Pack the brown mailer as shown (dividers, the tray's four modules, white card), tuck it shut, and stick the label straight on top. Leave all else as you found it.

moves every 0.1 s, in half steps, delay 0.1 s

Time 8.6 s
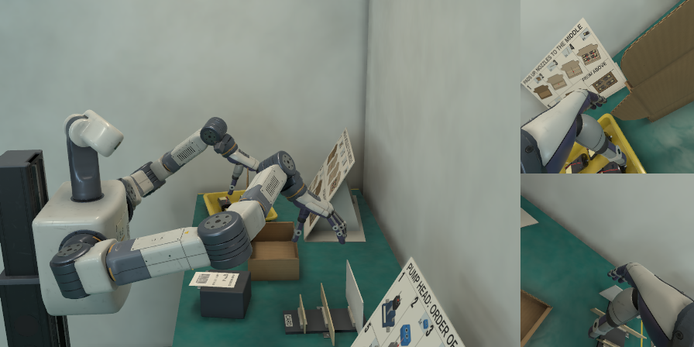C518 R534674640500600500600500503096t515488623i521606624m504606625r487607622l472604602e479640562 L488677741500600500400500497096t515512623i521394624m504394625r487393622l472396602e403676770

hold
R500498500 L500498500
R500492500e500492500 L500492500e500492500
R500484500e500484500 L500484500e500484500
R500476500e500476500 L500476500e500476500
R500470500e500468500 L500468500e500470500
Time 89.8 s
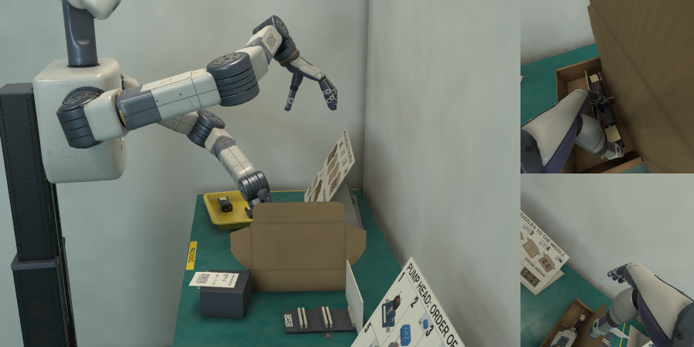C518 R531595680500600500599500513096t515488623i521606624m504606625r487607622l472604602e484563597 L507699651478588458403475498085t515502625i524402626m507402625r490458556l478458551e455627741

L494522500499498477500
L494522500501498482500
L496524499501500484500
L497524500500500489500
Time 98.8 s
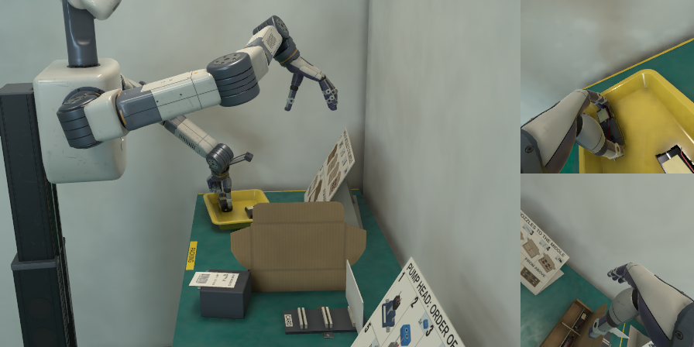C518 R532596680500600500599500513096t515488623i521606624m504606625r487607622l472604602e484563597 L467705797512599503525500403085t515502625i524401626m506401625r490459557l479459552e402612791

L504442493499502501500
L516442468494514500500
L530458441490526499500r499499499
L544470421484534499500
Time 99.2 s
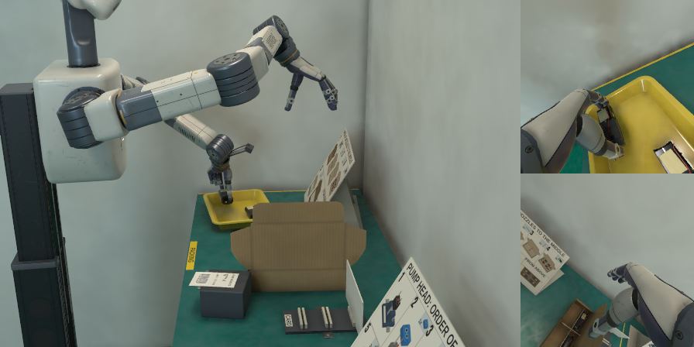C518 R531596680500600500599500513096t515488623i521606624m504606625r487607622l472604602e484563597 L468696794512599500521498402085t515502625i524402625m506401625r490458557l478458551e400608793

L552476409482540499500
L556478402483544501500
L557480400485544502500e538510489
L556482402487544502500e543510486
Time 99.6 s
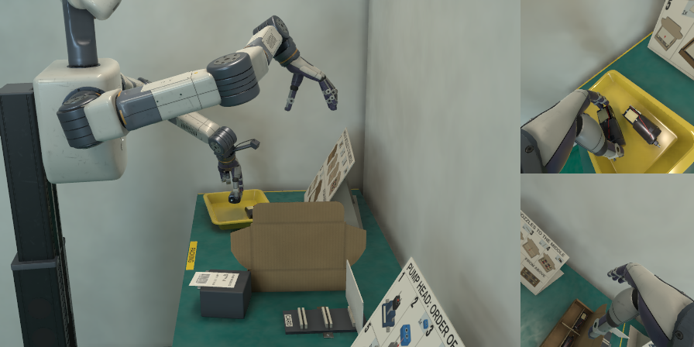C518 R532596680500600500599500513096t515488623i521606624m504606625r487607622l472604602e484563597 L481689771509598484488485402085t515502625i524402625m506401625r490458556l478458551e406609791

L554486400489544500500e547516481
L554490400493542502500e553522475
L556492402497542500500e560526468
L556496399500542500500e565524462
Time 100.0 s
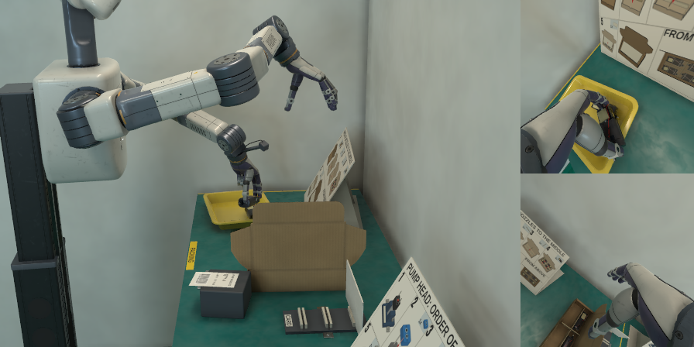C518 R531595680500600500599500513096t515488623i521606624m504606625r487607622l472604602e484562597 L493686749501597476457478413085t515502625i524402625m506401625r490458556l478458551e418614785

L556500396501542499500e568524456
L554498398504540496500e563524452
L553500396507538490500e563522447
L553500396509538487500e562520443
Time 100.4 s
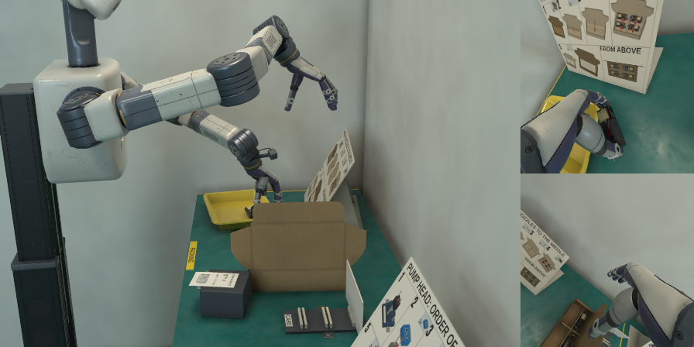C518 R532596680500600500599500513096t515488623i521606624m504606625r487607622l472604602e484562597 L503686729495597478434480428085t515502625i524402625m506401625r490458556l478458551e429618778

L553500396511538485500e559518440
L553500393512538481500e556516437
L550500396512538478500e549514439
L550500396512538476500e543514439
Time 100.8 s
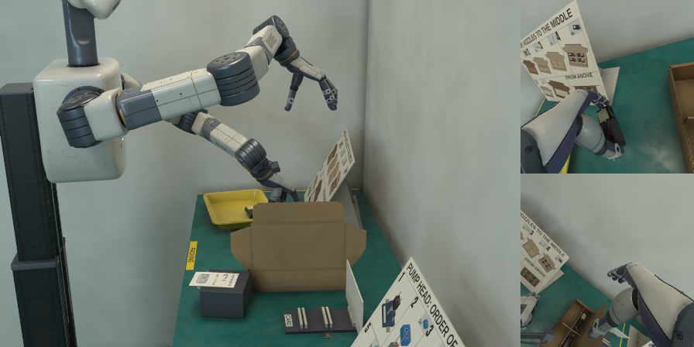C518 R532596680500600500599500513096t515488623i521606624m504606625r487607622l472604602e484562597 L517686703502599488412496453085t515502625i524402625m506401625r490458556l478458551e445623761

L550500396510538471500e537514439
L549500398509538467500e529516442
L547500399506536464500e522518441
L545502405502534466500e516520444
